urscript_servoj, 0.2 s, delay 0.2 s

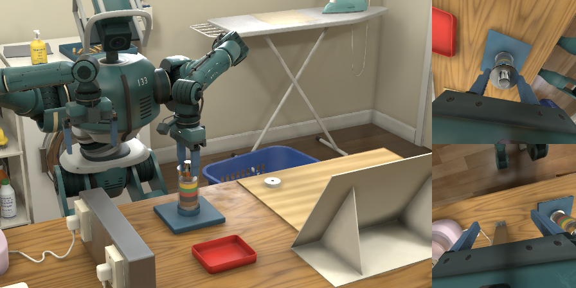R joints 127 47 -98 111 -60 98 -115, 375 -180 208, 0 0 -100, 0 100 0, 110. L joints 125 10 -120 76 129 -80 149, 501 41 150, 0 0 -100, -99 -10 0, 57. Torso joints 256. Base. Camera 2027 -637 902, -83 41 -38, 45 89 0
servoj([2.2079, 0.8146, -1.7176, 1.9427, -1.0492, 1.7124, -2.0084]) # right
rq_move(0) # right
servoj([2.1804, 0.1789, -2.0961, 1.3266, 2.2544, -1.3944, 2.5933]) # left
rq_move(123) # left
set_torso([0.256])
set_base([0.000, 0.000, 0.0000])

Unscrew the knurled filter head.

servoj([2.2062, 0.8153, -1.7186, 1.9445, -1.0510, 1.7103, -2.0081]) # right
servoj([2.1135, 0.2109, -1.9931, 1.3226, 2.1672, -1.4528, 2.0175]) # left
rq_move(100) # left
set_torso([0.257])
set_base([0.000, 0.000, -0.0001])
